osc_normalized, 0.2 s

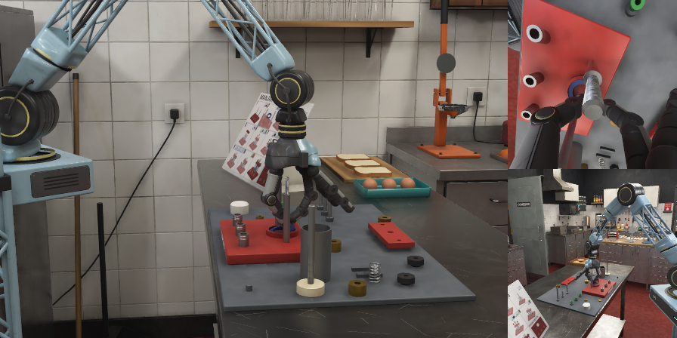R 456 -490 76, 0 0 -100, 95 -30 0, 0, tips 0 -17 176, 30 127 155, 0 3 172, -30 127 155. Base. Camera -504 -1506 465, 63 75 -20, 77 -64 0

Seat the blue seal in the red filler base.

[0.008, 0.000, 0.025, 0.000, 0.000, 0.000, 1.00, 0.000, 0.000, 0.000, 0.000, 0.000, 0.000, 0.000, 0.000, 0.000, 0.000, 0.000, 0.000, 0.000, 0.000, 0.000]
